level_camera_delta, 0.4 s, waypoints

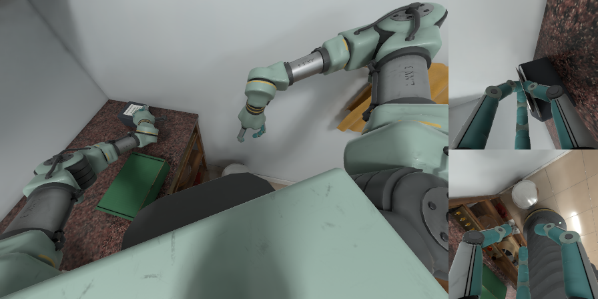R 94 493 362, -2 100 6, 34 6 -94, 46, tips 0 -31 147, 27 15 147, -27 15 147. L -425 573 568, -45 29 85, 41 91 -10, 0, tips 0 8 146, 6 -3 146, -5 -6 146. Base. Head -20 59. Camera 1480, 0 86 51, 100 0 0

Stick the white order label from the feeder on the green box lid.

R500500500500500500501t500500500i500500500m500500500 L514443486500500500500t500495497i494503496m506506496 B500500500
